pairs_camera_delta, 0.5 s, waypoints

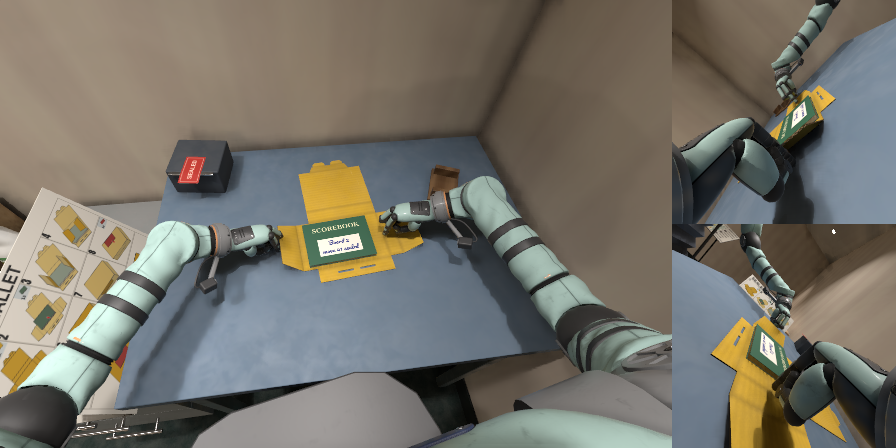R 113 17 710, -45 49 75, -89 -30 -34, 0, tips 18 37 68, 15 40 104, 5 37 63. L -129 54 686, 36 37 86, -82 56 10, 0, tips 18 -37 68, 14 -40 105, 5 -37 62. Base. Head -17 50. Camera 1390, 3 -57 -82

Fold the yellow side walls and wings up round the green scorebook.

R: position x=-8 y=+6 z=+5 rotation rx=+0.2 ry=-0.5 rz=+0.4 thumb thumb_x=+0 thumb_y=+0 thumb_z=+0 index index_x=+0 index_y=+2 index_z=+1 middle middle_x=+0 middle_y=+0 middle_z=+0 | L: position x=+6 y=+1 z=+1 thumb thumb_x=+1 thumb_y=+0 thumb_z=+0 index index_x=-1 index_y=-1 index_z=+0 middle middle_x=+0 middle_y=+0 middle_z=+0 | base forward=+0 left=+1 turn_left=+0.0 | head pan=+0.1 tilt=-0.1
